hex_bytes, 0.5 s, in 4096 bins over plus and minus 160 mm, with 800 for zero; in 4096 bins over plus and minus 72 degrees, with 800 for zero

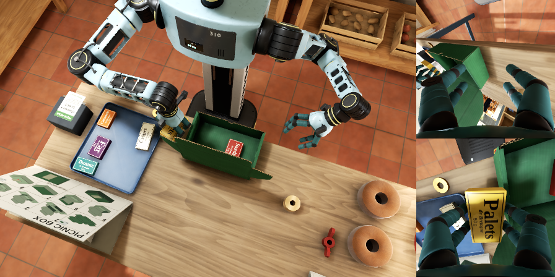R -155 979 410, -1 100 0, 82 0 -57, 50, tips 18 -32 131, 19 34 131, -19 35 131, -19 -32 131. L 273 991 373, -66 74 -13, 69 51 -52, 67, tips 19 42 131, 19 -42 131, -19 -42 131, -19 42 131. Base. Camera 1960, -3 94 35, 100 3 0

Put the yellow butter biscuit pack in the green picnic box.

90FC959F08068086D7AEE80080080080080080080080080080080080080280C7FD800800800644800800800800800800800800800800800800800800800
